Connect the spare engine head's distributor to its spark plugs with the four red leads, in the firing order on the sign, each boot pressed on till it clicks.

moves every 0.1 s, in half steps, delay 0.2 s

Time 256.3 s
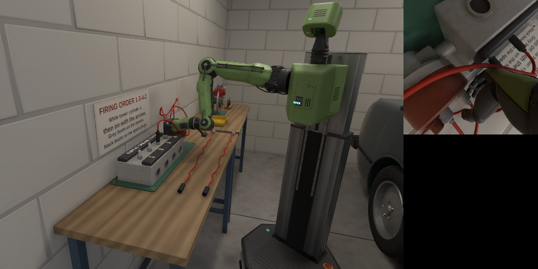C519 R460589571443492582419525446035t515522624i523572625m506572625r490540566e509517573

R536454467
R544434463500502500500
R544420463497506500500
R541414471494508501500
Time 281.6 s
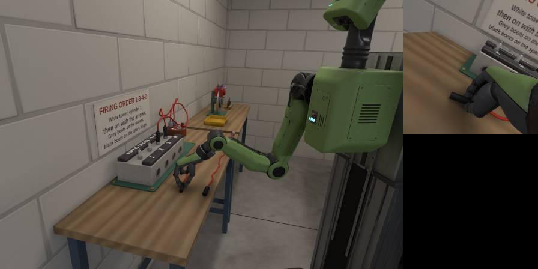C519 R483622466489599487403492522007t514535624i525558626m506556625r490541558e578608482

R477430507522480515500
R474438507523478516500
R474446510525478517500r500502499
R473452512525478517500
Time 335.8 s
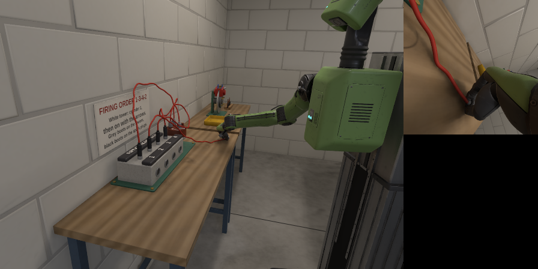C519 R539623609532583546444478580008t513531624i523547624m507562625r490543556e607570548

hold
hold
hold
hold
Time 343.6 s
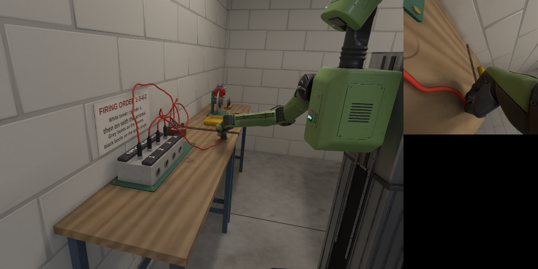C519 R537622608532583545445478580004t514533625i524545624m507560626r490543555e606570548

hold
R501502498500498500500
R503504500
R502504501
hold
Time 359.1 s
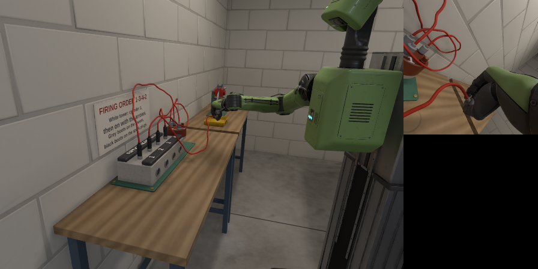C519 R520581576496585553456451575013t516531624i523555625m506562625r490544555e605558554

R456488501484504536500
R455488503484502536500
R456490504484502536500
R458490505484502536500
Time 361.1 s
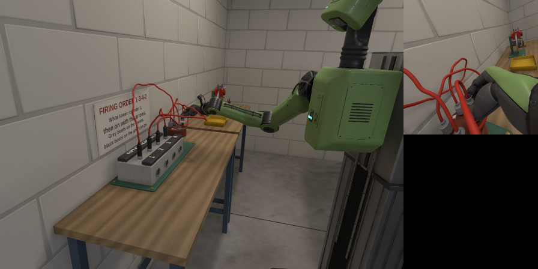C519 R476583581418557510503487599013t515531624i523555625m506562625r490544555e586577540

hold
R500500500
hold
hold
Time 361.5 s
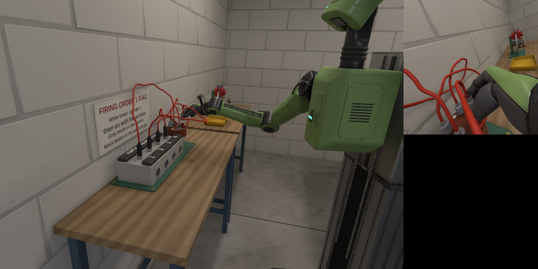C519 R476582581418557510503487599013t515531624i523555625m506562625r490544555e586577541

hold
hold
R498500499508494496500
R497502498516486492500
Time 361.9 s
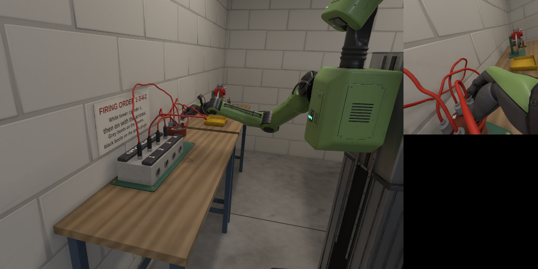C519 R476583581418557510503487599013t515531624i523555625m506562625r490544555e586577541

R500506497513488493500
R501508498
R500508500500498500500
R500508500
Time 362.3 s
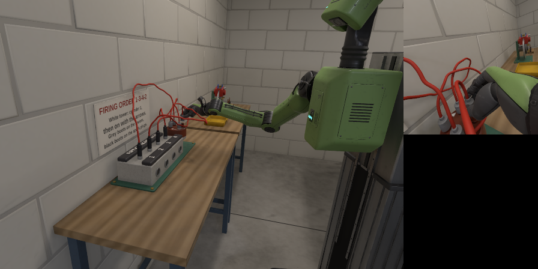C519 R476584581420560509496479598013t515531624i523555625m506562625r490544555e588577541

R500512500500498500500
R500512500
R500514500500498500500
R500514500500498500500
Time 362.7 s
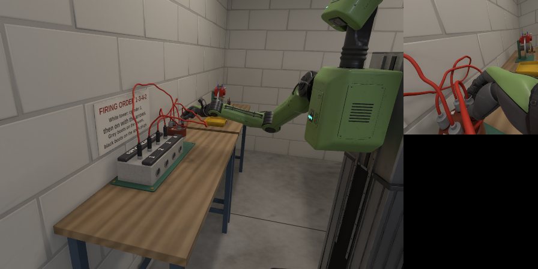C519 R476586581420559508494480598013t515531624i523555625m506562625r490544555e588577541

R501510498500498500500
R500506500t502521493i498490496m500490496
Rt502523492i498488496m500488496
Rt502526490i497487495m500487495
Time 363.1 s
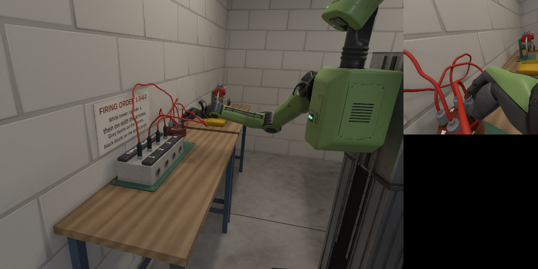C519 R476587581420559507493479598013t515531624i523555625m506562625r490544555e589578541

Rt503528489i497486494m500486494
hold
R500508500
R500512500500498500500
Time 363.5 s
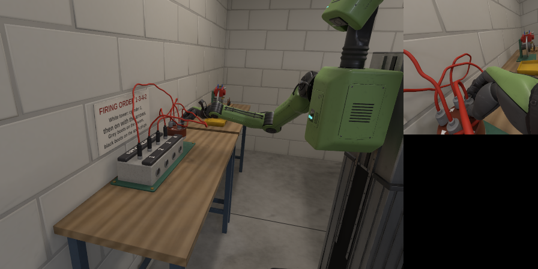C519 R476587581420559507493479598012t515531624i524554625m507562625r490544555e589578541

R500516500
R499522502498498499500
R499528502498498499500
R499528502498496499500
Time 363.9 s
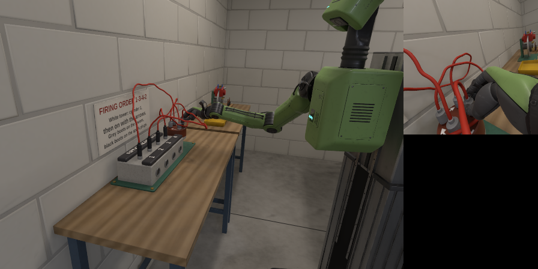C519 R477588580419559506492479597012t515531624i525554625m507562625r490544555e589578541

R499534502
R498538503498498496500
R498538503498498496500
hold
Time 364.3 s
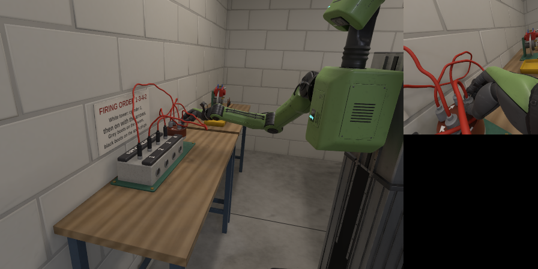C519 R477589580418558504490479597012t516533623i525556625m508564626r490544555e590578541

hold
hold
R498510503497506495500
R498492503497508495500
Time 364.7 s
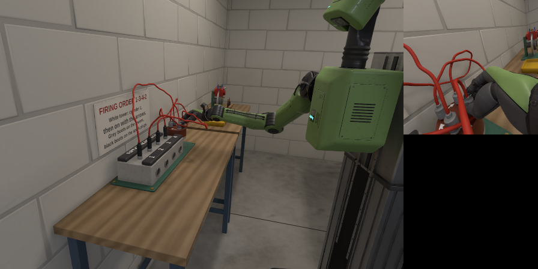C519 R477590580418557503488479597011t517534623i526557625m508564626r490544555e590578541

R498490503498506496500
hold
hold
hold
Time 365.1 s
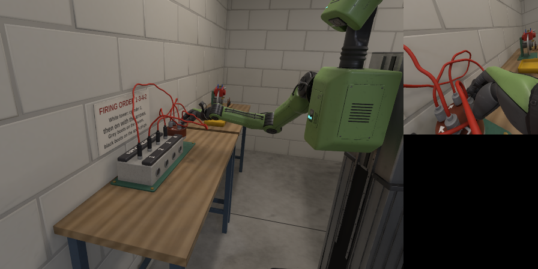C519 R476590581420559505492480598011t515532624i524554625m507563626r490544555e590578541

Rm498484493
Rt503523491i497490496m498487494r500499501
Rt501508497i499502499m499497497r500498505
Rt500493500i501514500m500508499r500496507
Rt501488501i500518501m501511500r500499506
Rt501487501i500518500m501511501r500499506
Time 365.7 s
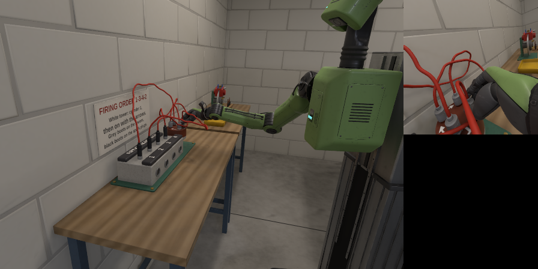C519 R476590581420559505492480598014t514531624i524556625m506564625r490542558e589578540

R502500501500500500500t501491500i499509500m500506500
Rt500497500m500501500
Rt500501500i500499500r500500501
hold
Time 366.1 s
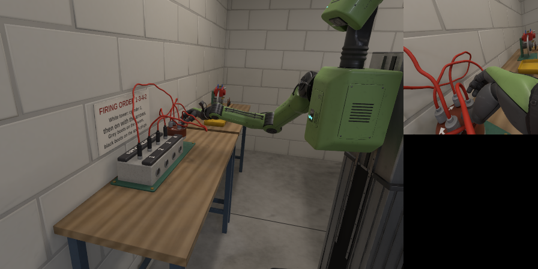C519 R476589581419559506492480598041t515519624i524575625m506575625r490540565e589578541

hold
R510494500500502500500
R527486501501504498500
R552476502507506495500
R570468504511510489500
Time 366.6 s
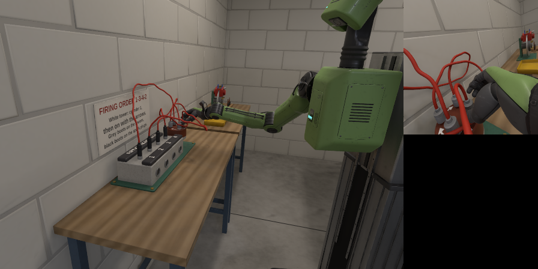C519 R478588581420559506493480598038t515520624i524574625m506574625r490540566e590578541

R579468503516514482500
R578474501519516476500
R574482500519518472500
R570488502519520472500
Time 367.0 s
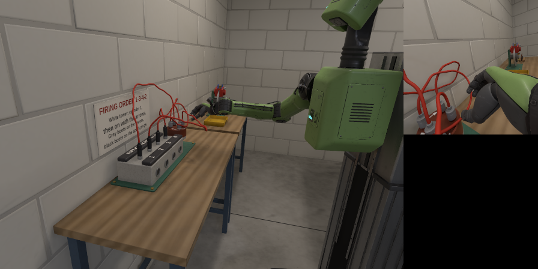C519 R495582583428566520499470595038t515520624i524574625m506574625r490540566e603563552

R568492505519520472500
R566494506518520471500
R565494505517522472500
R565494505517522472500
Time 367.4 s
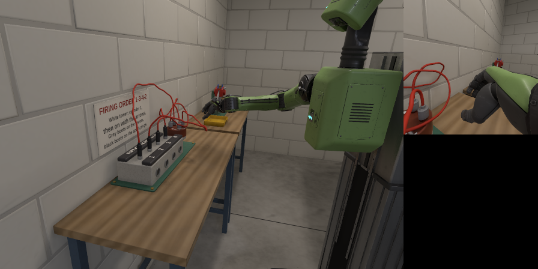C519 R509580584446575539504457590038t515520624i524574625m506574625r490540566e607552556

R560492504515520474500
R555494505513518477500
R543496503509516482500
R533496503508512486500
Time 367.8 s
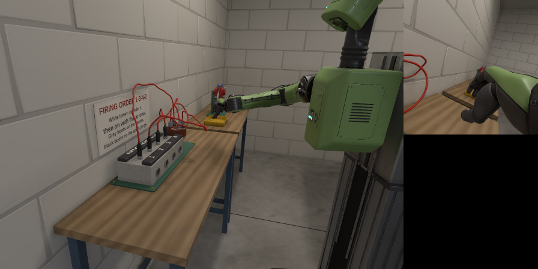C519 R521579585464577552508447584038t515520624i524574625m506574625r490540566e608547558

R522498502505508491500
hold
hold
hold
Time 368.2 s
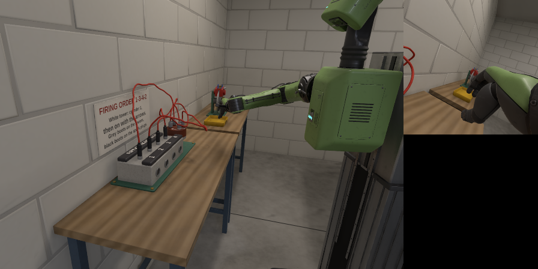C519 R528578586475578558509442581038t515520624i524574625m506574625r490540566e608545558

hold
hold
hold
hold
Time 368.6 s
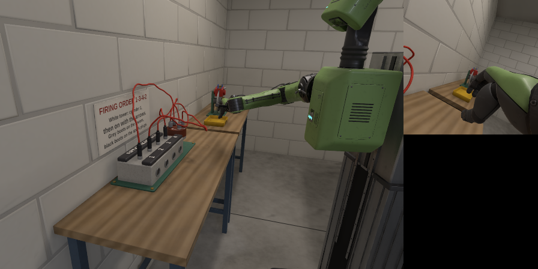C519 R528578586475578558509443581038t515520624i524574625m506574625r490540566e608545558

hold
hold
hold
hold
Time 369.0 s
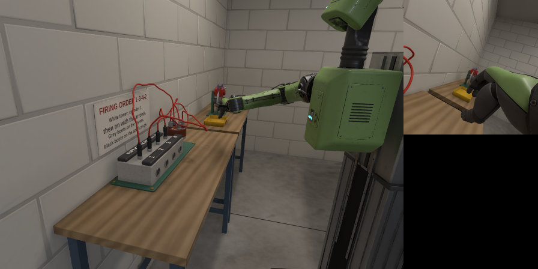C519 R528578586475578558509443581038t515520624i524574625m506574625r490540566e608545558

done
